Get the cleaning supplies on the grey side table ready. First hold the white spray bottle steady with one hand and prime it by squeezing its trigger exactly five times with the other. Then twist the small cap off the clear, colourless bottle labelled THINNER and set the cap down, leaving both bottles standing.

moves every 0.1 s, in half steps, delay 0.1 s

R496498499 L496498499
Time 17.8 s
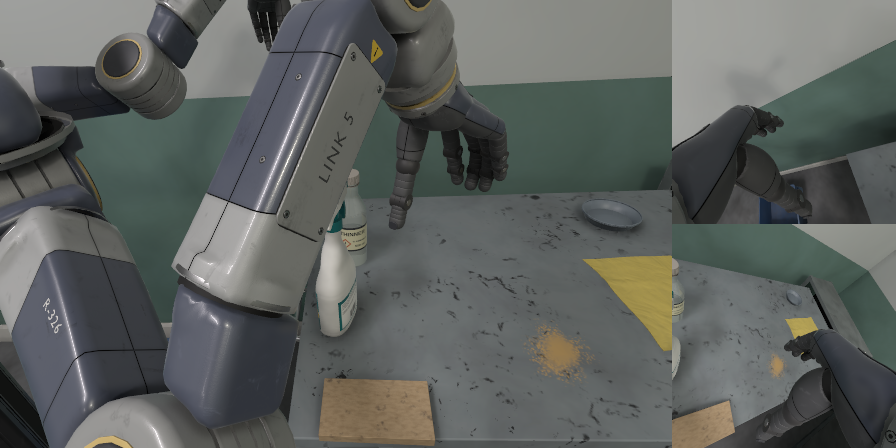C534 R520553341500600500574500568096t515488623i521606624m504606625r487607622l472604602e473554273 L469536467504600501519500402096t515512623i521394624m504394625r487393622l472396602e426531396

Lm500502500
Li498500500m500519499r500511501l500502501
Li496500500m500544485r500542494l502524507
Li495500500m502555462r502563467l506554496
Lm502540457r503550448l507561468
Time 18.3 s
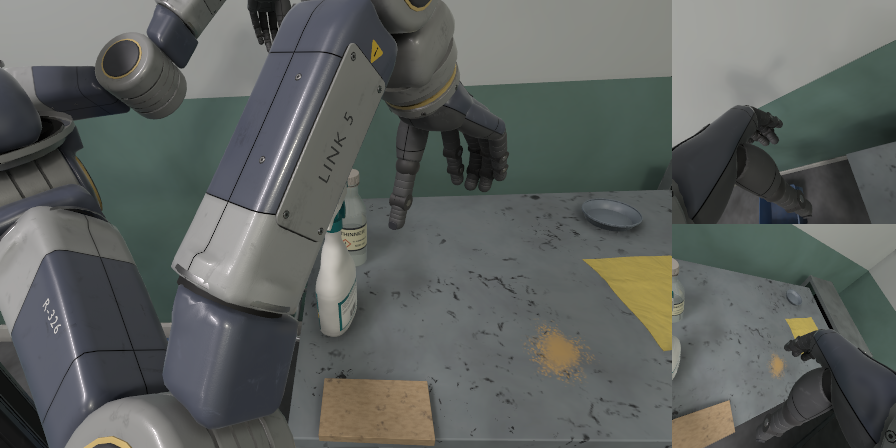C534 R520553341500600500574500568096t515488623i521606624m504606625r487607622l472604602e473554273 L469536467504600501519500402080t515512623i517394624m504439609r488438613l474424609e426531396

Li498500500m502517469l505538455
Ll501511465
Lm500501494l500500486
Lt500499500i500501500m500500496r500500495l500499494
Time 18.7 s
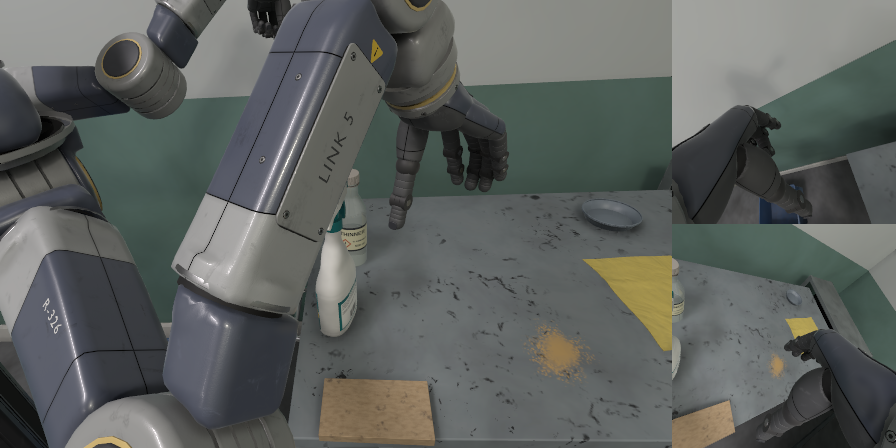C534 R520553341500600500574500568096t515488623i521606624m504606625r487607622l472604602e473554273 L469536467504600501519500402072t515512623i515395624m506456577r490460571l478462563e426531396

R509502505504502497500 L496500499505500493500t500495501i500504501
R527510512513506492500 L494500499510500483500t500494501i500504501
R540518515522510487500 L495502495515500476500t500494502i500507502m500500499
R548522518526512485500 L495502495518500472500t500488502i500514502m500500497r500499498l500499498
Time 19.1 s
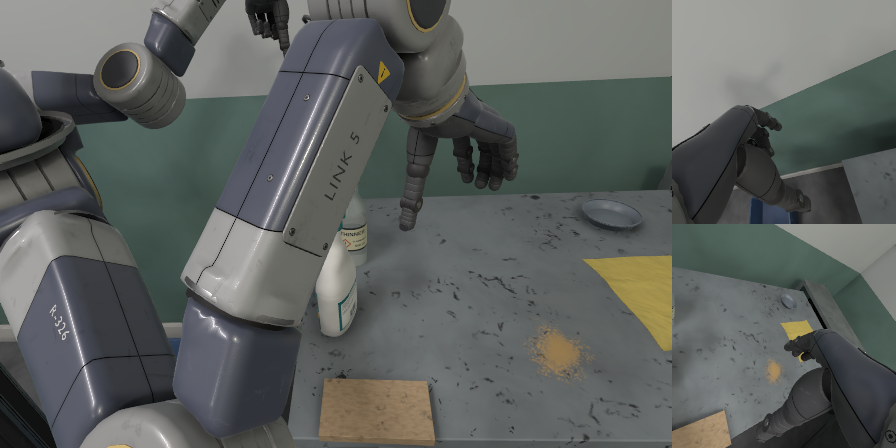C534 R526556344505599509576490564096t515488623i521606624m504606625r487607622l472604602e473560274 L470537467515599508520505402064t515506624i516400625m506456575r490460566l478461560e425536391

R550522521528514484500 L495502495520500470500t500495501i500505501m500500499r500500499l500500499
R550522521528514484500e484562516 L495502495520500470500t500489501i500509501m500500498r500499498l501500498
R548522520528514484500e482560518 L497504496520500470500t500505499i500495499m500500502r500500501l501500501
R546520518528514484500e481560522 L497506496522500471500t500505499
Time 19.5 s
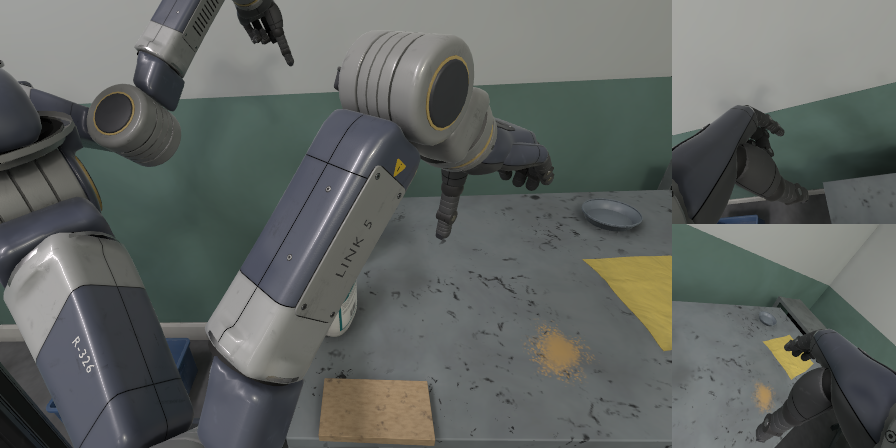C534 R538561349518594528580469551096t515488623i521606624m504606625r487607622l472604602e469573278 L470537466536591522522515403050t515497626i516409627m506456573r490460565l479461558e423547382

R542518518528514484500 L499508496522502471500l500500501
R540518515528516486500 L501508494520502468500e478560471
R538516515528516486500 L501508494520502470500e473562472
R535514513528516486500 L501510494522502471500
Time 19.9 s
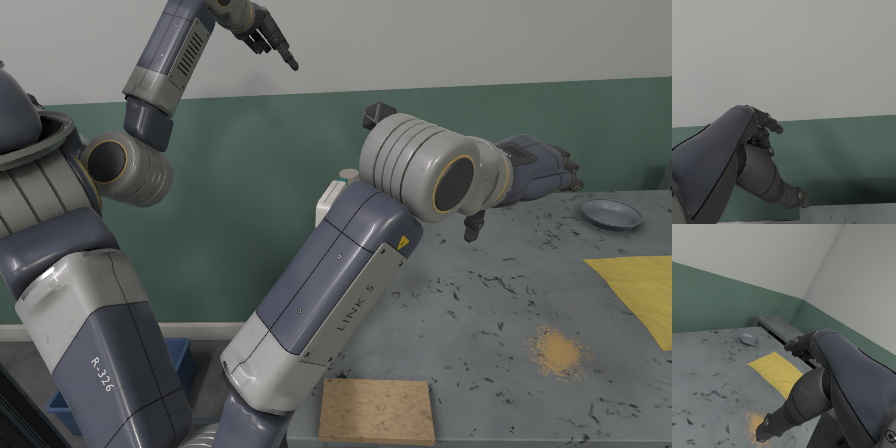C534 R549565353532583545580451534096t515488623i521606624m504606625r487607622l472604602e465586284 L472538466556575535525525406059t515503625i515404626m506456575r490460566l479461559e418561375

R529514510528516486500 L503512494522504471500
R525512509528516487500 L505512493522504471500
R523508509528516488500 L503514492522504471500
R519508507530518488500 L505516491524506471500
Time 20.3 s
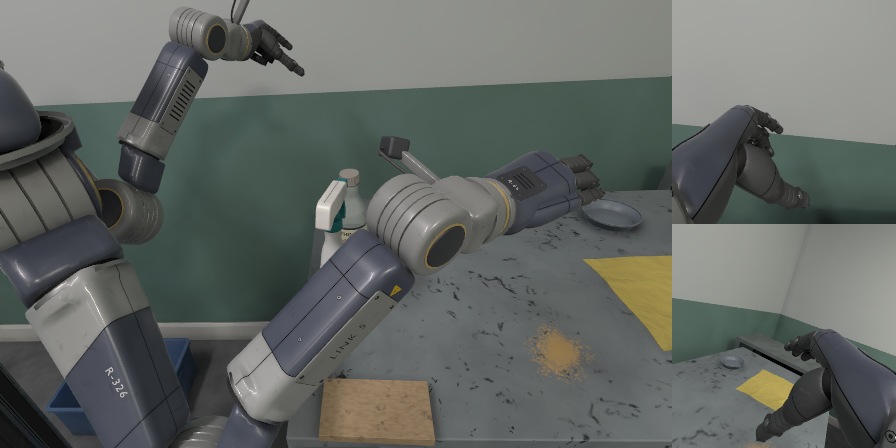C534 R556567356546569556578438512096t515488623i521606624m504606625r487607622l472604602e459597292 L474540464572554544528535411059t515503625i516404626m506456575r490460566l479461559e410578374

R516506504530518488500 L505518491524506473500
R512504504528518488500 L506518489522506473500e450568514
R508502501528518489500 L506520487524506473500e445564517
R506502501528518489500 L506522487524506473500
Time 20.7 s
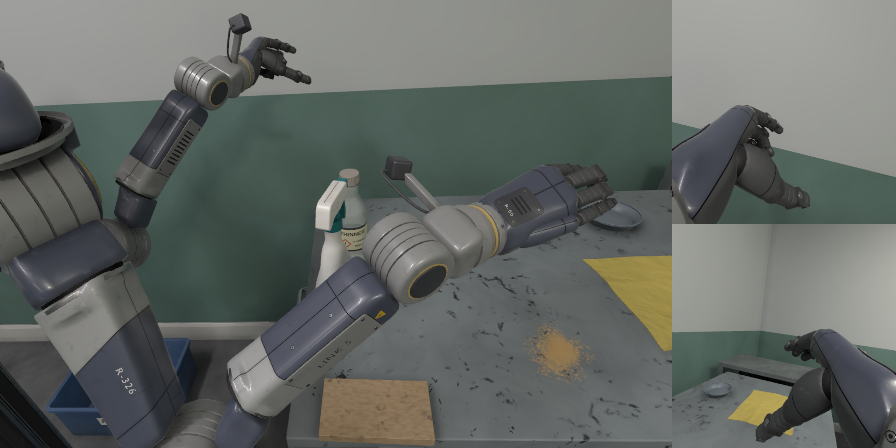C534 R560568356559551562572432488096t515488623i521606624m504606625r487607622l472604602e453606302 L476543462582530548533544416059t515503625i516404626m506456575r490460566l479461559e398594377

R502500500528518489500 L506524485524508473500
R500502500529516492500 L506526483524510473500
R496500497529516492500 L505530478523510475500
R495500495529518492500 L504532472525512475500
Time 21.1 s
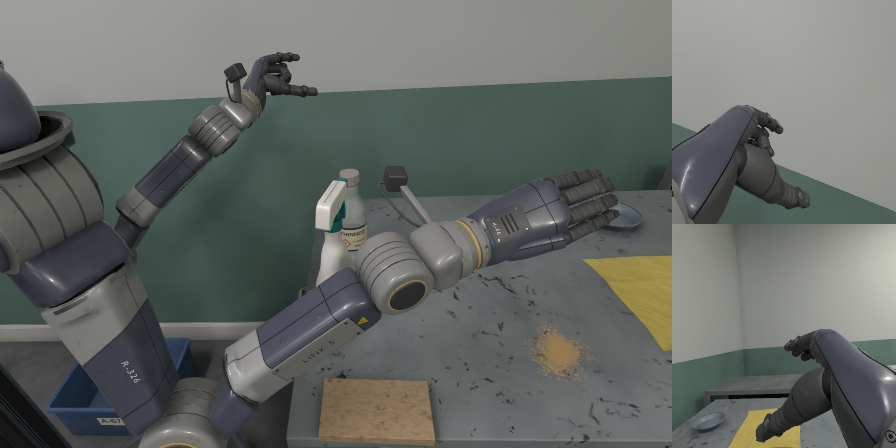C534 R561567356570533563564433464096t515488623i521606624m504606625r487607622l472604602e446612314 L478548458589505545536552423059t515503625i516404626m506456575r490460566l479461559e386606386

R489500494529518494500 L502536466525514475500
R485500494529518494500 L499542460523516477500
R485500494525514495500 L495536461518514482500
R488502496516508498500 L494524469511512489500
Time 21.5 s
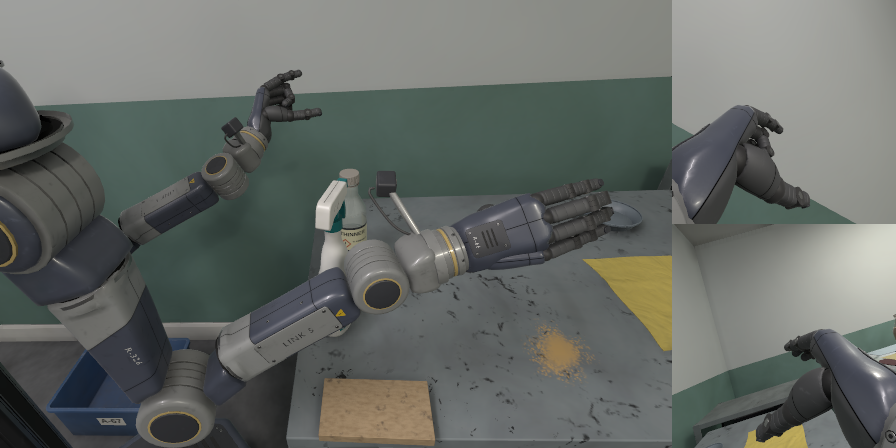C534 R559567355579517559556440443096t515488623i521606624m504606625r487607622l472604602e438615327 L479556449592484535537560429059t515503625i516404626m506456575r490460566l479461559e374613396

R491500495510506499500 L493516475507510495500
R491500495508506499500 L493514477506508497500
R490500497508504499500 L493514479506506497500
R490500499508504499500e491502509 L494512481505506495500e488504517
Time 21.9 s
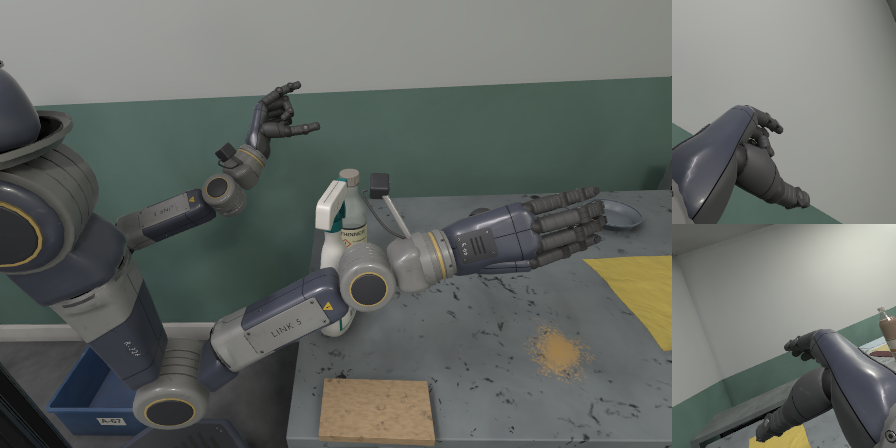C534 R557568354581512557553444437096t515488623i521606624m504606625r487607622l472604602e435615331 L478560444594480528534562430059t515503625i516404626m506456575r490460566l479461559e369614399

R490500497508504499500 L494510481505506495500e485506534
R488500496510504499500 L493516477504508499500e480506544
R480502497512506500500 L488524468504510501500e473504539
R474506495514506500500 L487522462502510500500e471504535
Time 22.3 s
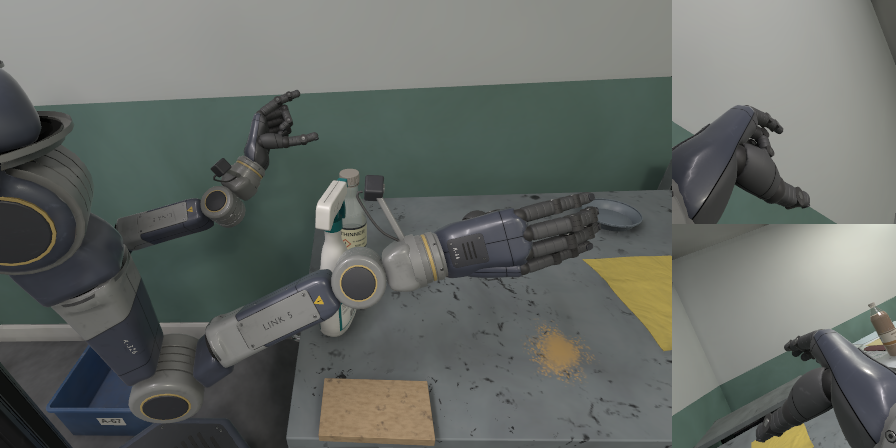C534 R555568354583508555551449431096t515488623i521606624m504606625r487607622l472604602e432616334 L477564438595477522532564430059t515503625i516404626m506456575r490460566l479461559e364616406

R473508492516504502500 L487522458502512500500e476502533
R467510490516504502500 L486524454502514502500e472502529
R445522487517502506500 L480532435497518508500e459504503
R421534484519496513500 L474538418492524513500
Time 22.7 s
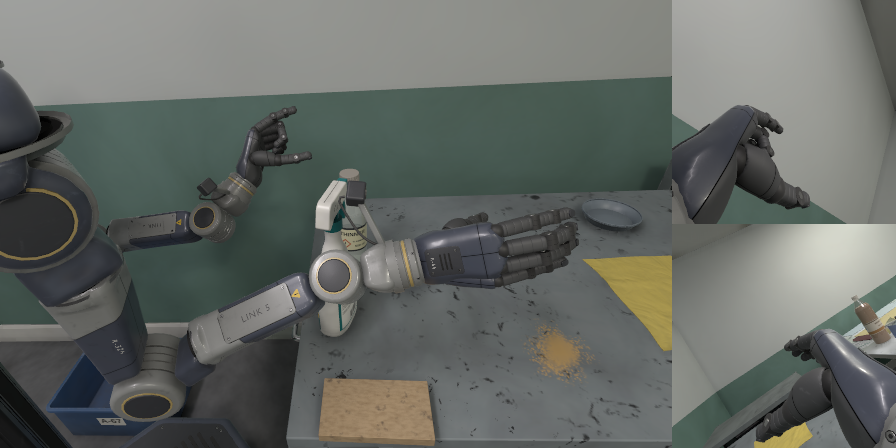C534 R547572352584504554550459424096t515488623i521606624m504606625r487607622l472604602e423617331 L474570428597480512523564427059t515503625i516404626m506456575r490460566l479461559e357616411

R412540482516490516500 L473534414486526516500
R411546484510484519500 L474528420482524518500
R415550489503480521500 L481524431479522519500
R418550493501476520500 L485522442477520519500
